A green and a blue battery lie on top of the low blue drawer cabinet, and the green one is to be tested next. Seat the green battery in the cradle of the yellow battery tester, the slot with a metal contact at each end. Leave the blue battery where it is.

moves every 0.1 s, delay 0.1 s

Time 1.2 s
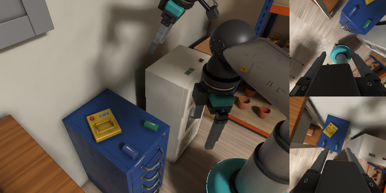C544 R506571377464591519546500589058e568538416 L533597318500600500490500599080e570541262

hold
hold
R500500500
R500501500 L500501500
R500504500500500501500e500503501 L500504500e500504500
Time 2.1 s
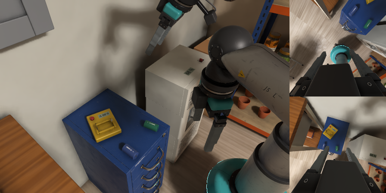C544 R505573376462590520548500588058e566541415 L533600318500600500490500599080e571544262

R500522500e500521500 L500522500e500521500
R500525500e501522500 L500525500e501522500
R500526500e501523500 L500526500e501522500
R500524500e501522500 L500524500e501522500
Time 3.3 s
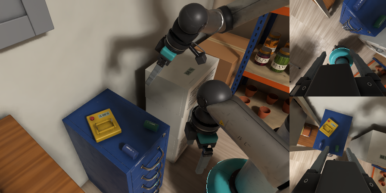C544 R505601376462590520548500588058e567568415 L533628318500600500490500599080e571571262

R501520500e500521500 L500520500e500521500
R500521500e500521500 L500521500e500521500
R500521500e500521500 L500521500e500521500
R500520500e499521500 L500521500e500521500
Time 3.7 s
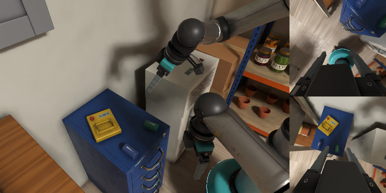C544 R505610376462590520548500588058e567577415 L533637318500600500490500599080e571580262

R500521500e499521500 L500521500e500521500
R500522500e500522500 L500522500e500521500
R500521500e500521500 L500521500e500521500
R500521500e500521500 L500521500e500521500
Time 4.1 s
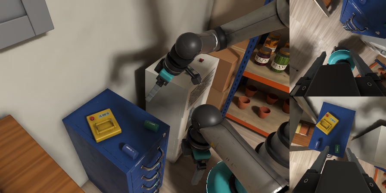C544 R505619376462590520548500588058e567586415 L534646318500600500490500599080e571590262

R500522500e500521500 L500522500e500521500
R500521500e500521500 L500520500e500521500
R500519500e499521500 L499519500e500520500
R500520500e500521500 L500521500e500521500
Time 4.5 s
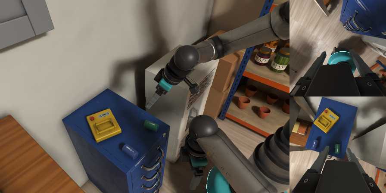C544 R505629376462590520548500588058e567595415 L533655318500600500490500599080e571599262

R500522500e500521500 L500523500e500521500
R500522500e500521500 L500522500e500521500
R500521500e500521500 L500520500e500521500
R500520500e499521499 L500519500e500521500
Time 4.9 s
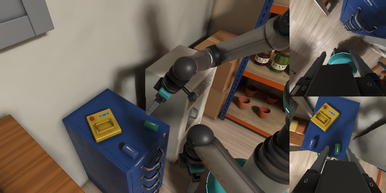C544 R505638376462590520548500588058e567604415 L533665318500600500490500599080e571608262

R500521500e500521499 L500521500e500521500
R500520500e500520500 L500521500e500520500
R500518500e499519500 L500518500e499519500
R500514500e497518500 L500514500e498519499
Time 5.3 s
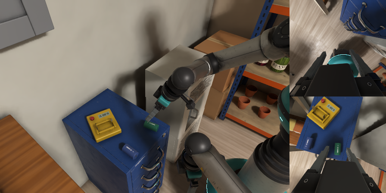C544 R505646376462590520548500588058e567613415 L533673318500600500490500599080e571617262

R500510500e498514499 L500510500e499514499
R500505500e499507499 L500506500e500507500
hold
hold
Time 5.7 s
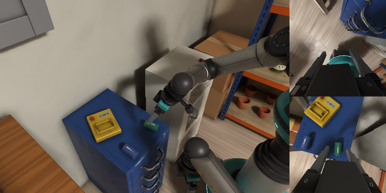C544 R505651376462590520548500588058e566619415 L533678318500600500490500599080e570622262

hold
R500509501500499499500
R499518502
R499527503500499500500
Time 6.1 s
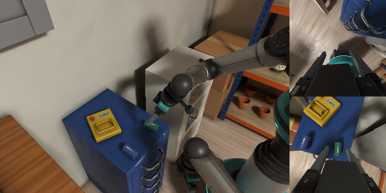C544 R505653376463591520547500588058e567619415 L533678318500600500490500599080e570622262

R499531502500499500500
R500528501500499500500
R500521500
R500511500
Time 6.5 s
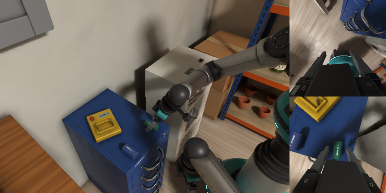C544 R505665377463591520546499589058e570622415 L533678318500600500490500599080e571622262

hold
hold
R500500500500500500460
R500500500500500500460
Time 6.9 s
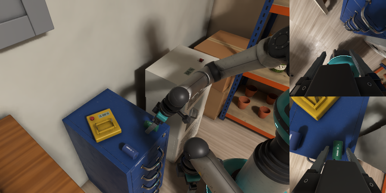C544 R505666377463591520546500589057e571623415 L533678318500600500490500599080e571622262

R500500500500500500460
R500500500500500500460
R500500500500500500465
hold
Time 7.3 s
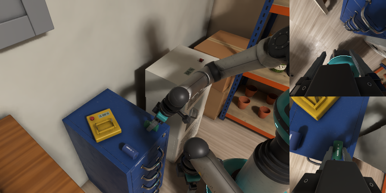C544 R505666377463591520546500589032e571623415 L533678318500600500490500599080e571622262

R500498500
R500487500500498500500
R497473499500495500500
R487461498500486500500
R474458497500477500500
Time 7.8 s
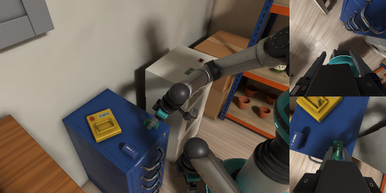C544 R504661377462591518543500590031e570621416 L533678318500600500490500599080e571622262

R459468496500473500500
R447483496500472501500
R441493495499471501500 L500500500
R440497496499471501500
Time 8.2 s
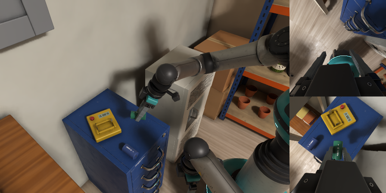C544 R488648376459591503507500600031e561612417 L533678318500600500490500599080e571622262

R445499496500473501500
R451500496500476502500
R460503496500481502500
R469507498500486501500
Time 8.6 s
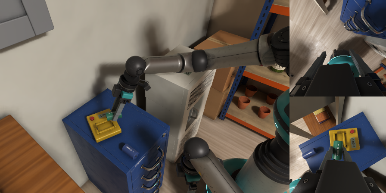C544 R465647375461591486468501595031e550604408 L533678318500600500490500599080e571622262

R480508499501491501500
R491505499
hold
R501501500
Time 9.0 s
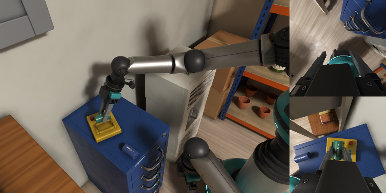C544 R456650374462591480454500589031e544599400 L533678318500600500490500599080e571622262

hold
hold
hold
R501501498
R503502496500499500500
